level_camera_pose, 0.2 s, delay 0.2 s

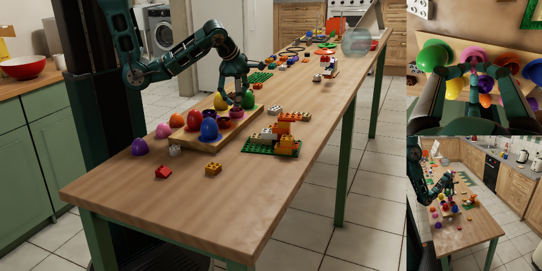R 76 408 1149, 0 100 0, -77 0 -64, 13, tips 0 -15 152, 10 6 153, -15 9 152. Base. Camera 487, -3 41 91, 100 8 0
R519602537500600500423500436013t500500500i500500500m500500500 B500500500

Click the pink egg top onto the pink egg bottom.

R519601537500600500423500436013i500499500m501499499
